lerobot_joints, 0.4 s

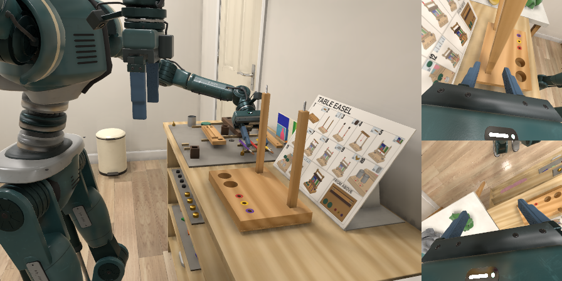R joints -11 125 25 134 122 -74 50, 302 -265 353, 0 0 -100, 0 100 0, 110. L joints 49 43 -57 64 -61 59 -81, 570 207 124, 22 -79 -57, -96 -27 0, 50. Torso joints 481. Base. Camera 411 -822 483, 1 94 -33, 100 1 4
{"right_j1.pos": -11.1, "right_j2.pos": 125.0, "right_j3.pos": 24.5, "right_j4.pos": 133.9, "right_j5.pos": 122.4, "right_j6.pos": -73.9, "right_j7.pos": 50.3, "right_grip.pos": 100, "left_j1.pos": 48.9, "left_j2.pos": 43.1, "left_j3.pos": -57.3, "left_j4.pos": 63.8, "left_j5.pos": -61.3, "left_j6.pos": 59.2, "left_j7.pos": -81.3, "left_grip.pos": 46, "t1.pos": 481.3, "forward.pos": 0.0, "left.pos": 0.0, "turn_left.pos": 0.0}

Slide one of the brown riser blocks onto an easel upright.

{"right_j1.pos": -11.1, "right_j2.pos": 125.0, "right_j3.pos": 24.6, "right_j4.pos": 134.0, "right_j5.pos": 122.4, "right_j6.pos": -74.0, "right_j7.pos": 50.4, "right_grip.pos": 100, "left_j1.pos": 43.5, "left_j2.pos": 53.6, "left_j3.pos": -54.1, "left_j4.pos": 72.8, "left_j5.pos": -57.8, "left_j6.pos": 60.4, "left_j7.pos": -84.5, "left_grip.pos": 46, "t1.pos": 481.2, "forward.pos": -0.1, "left.pos": 0.0, "turn_left.pos": 0.0}
